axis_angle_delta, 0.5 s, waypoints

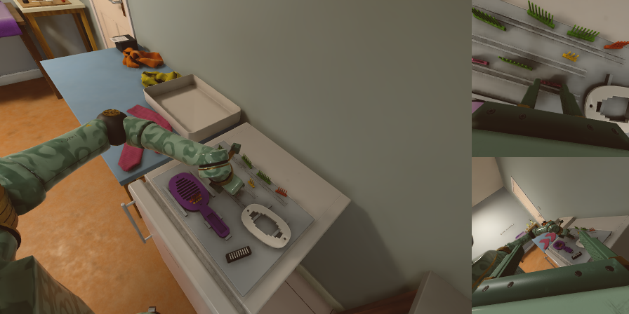R 384 -195 335, 31 95 -5, 87 -30 -39, 110. L 551 263 30, 40 11 -91, 25 -97 -1, 39. Camera 300 -51 613, 42 53 -74, 84 -54 10

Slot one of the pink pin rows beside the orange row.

right position: 0.0 0.1 0.0
left position: -1.0 0.5 4.1; rotation: -0.04 0.00 -1.00 8.3; gripper: 3.1
